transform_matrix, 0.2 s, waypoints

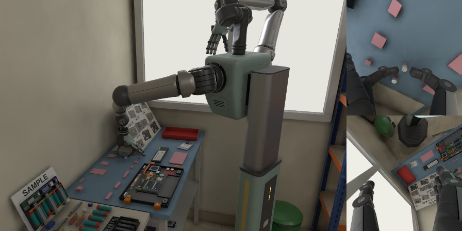R 292 -180 603, 0 0 -100, 0 100 0, 126, tips 0 -75 145, 23 74 147, 0 74 147, -23 74 147. L 559 299 16, -2 -3 -100, 50 86 -4, 20, tips 0 20 129, 23 -102 130, 0 -18 131, -23 -102 129. Base. Camera -660 1139 790, 66 -67 -34, -71 -71 0
right matrix: -1.000 -0.002 -0.001 0.292 -0.002 1.000 0.002 -0.180 0.001 0.002 -1.000 0.603; gripper: 0.126; thumb: 0.000 -0.075 0.145; index: 0.023 0.074 0.147; middle: 0.000 0.074 0.147; ring: -0.023 0.074 0.147
left matrix: -0.863 0.504 -0.018 0.559 0.504 0.863 -0.031 0.299 0.000 -0.036 -0.999 0.016; gripper: 0.020; thumb: 0.000 0.020 0.129; index: 0.023 -0.102 0.130; middle: 0.000 -0.018 0.131; ring: -0.023 -0.102 0.129
base: 0.000 0.000 0.000

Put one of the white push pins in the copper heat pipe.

left matrix: -0.863 0.505 -0.014 0.560 0.505 0.863 -0.026 0.299 -0.001 -0.030 -1.000 0.015; index: 0.023 -0.102 0.129; middle: 0.000 -0.019 0.131; ring: -0.023 -0.103 0.129
